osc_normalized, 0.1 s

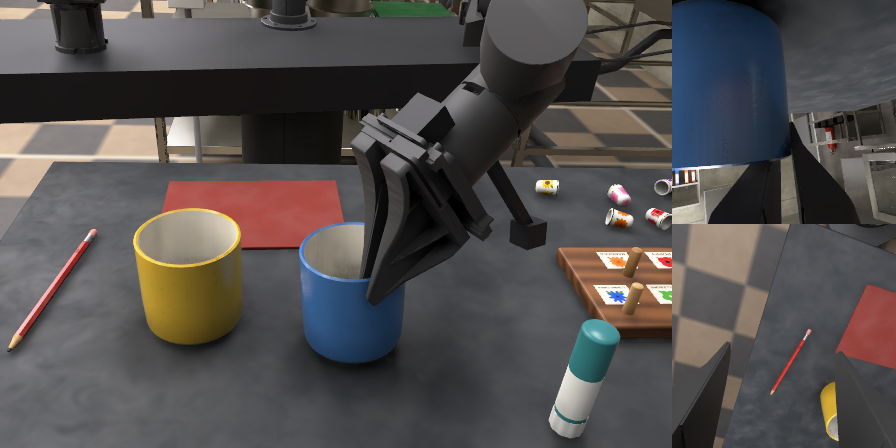R 306 -328 244, -1 -1 -100, -8 100 -1, 75. L 608 -33 82, 30 -74 -60, 94 34 5, 8. Camera 956 -154 374, -81 20 -54, 21 98 5

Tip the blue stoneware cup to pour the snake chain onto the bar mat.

[0.000, 0.000, 0.000, 0.000, 0.000, 0.000, -1.00, -0.066, -0.034, 0.074, 0.073, -0.082, 0.002, 1.00]
